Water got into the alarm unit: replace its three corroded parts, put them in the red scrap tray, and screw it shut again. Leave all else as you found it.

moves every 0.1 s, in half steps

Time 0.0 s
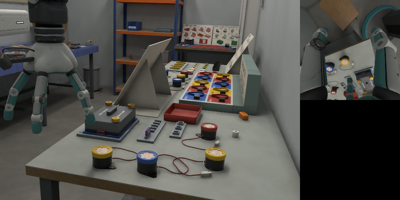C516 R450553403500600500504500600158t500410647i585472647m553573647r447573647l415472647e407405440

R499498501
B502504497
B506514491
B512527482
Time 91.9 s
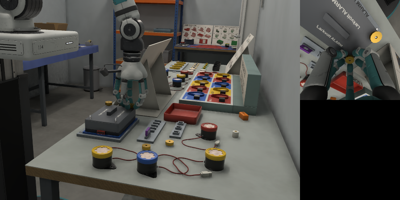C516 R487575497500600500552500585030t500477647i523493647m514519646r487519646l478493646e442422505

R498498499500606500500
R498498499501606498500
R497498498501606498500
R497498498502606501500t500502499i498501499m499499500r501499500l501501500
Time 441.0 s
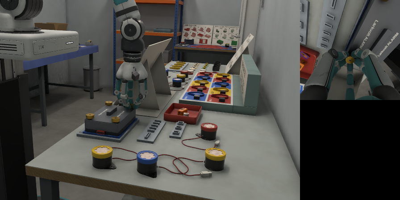C516 R487576497500600500435500576022t500481646i518494646m511515646r489515647l483494646e442422505

R498498499500598500500t500509494i486505491m491489492r509487491l513504492
R498498499499604497500t500509495m492490493r508488492
R497498498499604497500i487504493m492491494
R498496499500604500500
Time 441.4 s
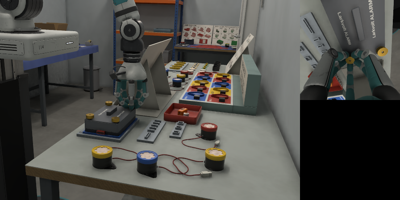C516 R487576497500600499505501600020t500482645i517495646m511514645r490515646l483495645e442422505

R498496499502604501500i488504493
R498498499500604500500t500508496
R497498498500604500500
R498496499501604498500
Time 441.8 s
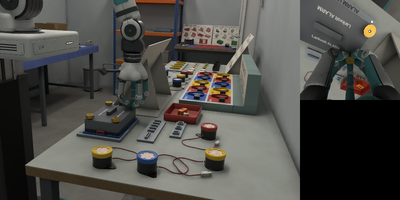C516 R487576497500600500573500569020t500482645i517495646m511514645r490515646l483495645e442422505

R498496499501604498500
R498496499500604500500
R498496499500604500500
R498498499500604500500
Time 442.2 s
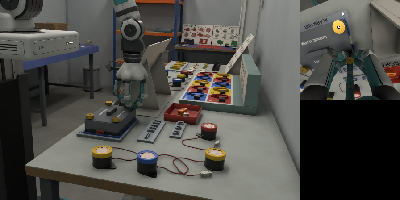C516 R487576497500600500600500499020t500482645i517494646m511514645r490515646l483495645e442422505

R498496499500604500500
R498496499501602498500
R498496499499572497500t500505497i492505495m493496496r503491495l508500496
R498496499500534500500i493506496m492497496r502491496l508497496
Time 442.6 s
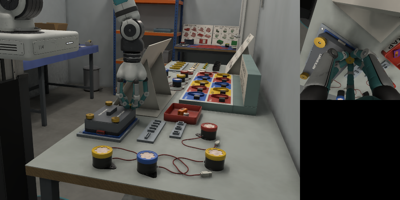C516 R487576497500600499582500443020t500482645i516492645m513513645r491515646l482497645e442422505

R498496499500512500500t500506497i492508495m490497496r502489495l510497496
Rt500507496i491508494m489496495r503488494l512497494
Rt500509496i490509493m488495494r504487493l514498493
Ri490509493l514498493
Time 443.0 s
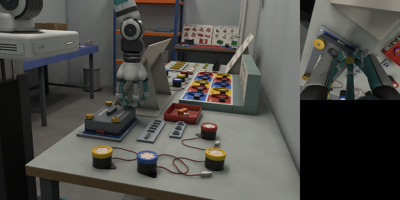C516 R487576497500600500580500441020t500482645i516493645m511513645r490515646l483496645e442422505

Rt500507496i491506494m492494495r504489494l511500494
Rt500503498i496503498m496498498r502495498l505499498
Rt500499500i500499500m501500500r500501500l499500500
Ri501500500m500501500
Rt500499500m500501500r499500500
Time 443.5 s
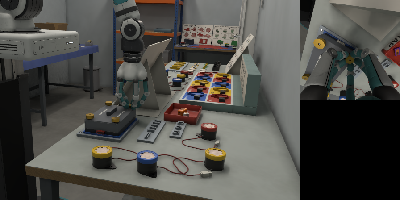C516 R487576497500600499580500441023t500480646i518492646m513514645r490516646l481496646e442422505

Ri501501500m500501500r499500500l499499500
Rt500499500i501500500m500501500r499501500
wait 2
Ri501500500
Rt500499500i502500500m500502500r498501500l499499500
Rt500498501i503501501m501503501r498502500l498498501
hold
Rm501502501
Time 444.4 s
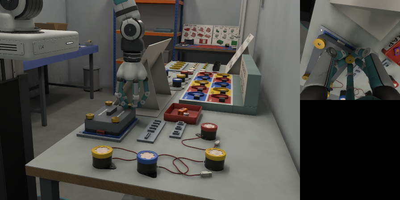C516 R487576497500600500580500440029t500478647i521493646m514517646r487519646l479493646e442422505

R498484499t500499500i501500500r499500500
R497462498i501500500m500501500r499500500
R480434486t500496500i504499500m502504500r497503500l496498500
R462416471t500492500i508498500m504507500r495506500l492497500
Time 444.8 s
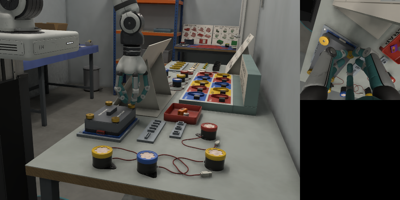C516 R486568496500600499580500440032t500476647i523493646m514519646r486519646l478493647e435417506

R441412452t500490500i510497500m506509500r494508500l490497500
R426418439t500489500i511496500m507509500r493509500l489497500
R421428436m505507500r495507500
R424438438l495498500
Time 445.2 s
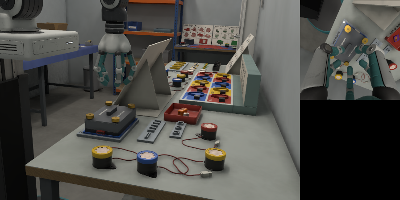C516 R472551485501600500580499440056t500463647i534489646m521529646r479529646l466489647e413408506

R439452451
R458468466
R478484482
hold
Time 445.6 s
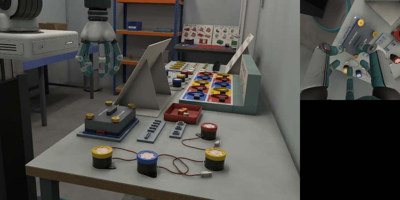C516 R462543477501600500580499440060t500462647i536488646m522531646r477531646l464488647e402405509

hold
hold
hold
R498498499
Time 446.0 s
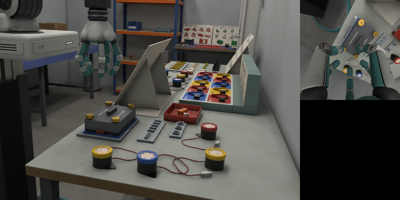C516 R462544477500600500580500440060t500462647i536488646m522531646r477531646l464488647e402405509

hold
hold
hold
hold
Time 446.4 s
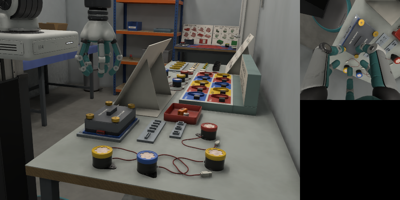C516 R462543477500600500580500440060t500462647i536488646m522531646r477531646l464488647e402405509

hold
hold
hold
hold
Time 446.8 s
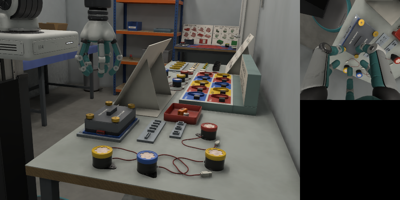C516 R462543477500600500580500440060t500462647i536488646m522531646r477531646l464488647e402405509

done
